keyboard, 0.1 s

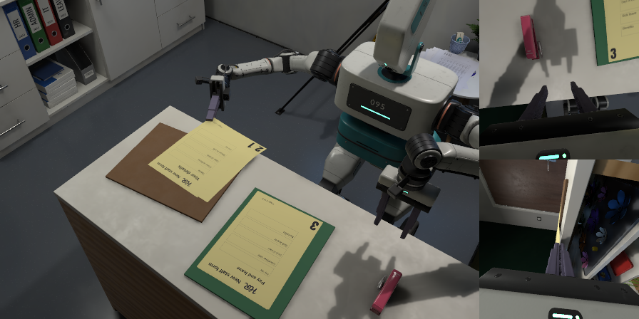R -117 1024 1155, -16 1 -99, 1 100 1, 2. L 372 948 654, -5 100 -6, -81 0 59, 60. Base. Camera 1026, -1 73 69, 100 1 0

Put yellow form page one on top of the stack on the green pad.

R> d1 r9 s3 i4 x2
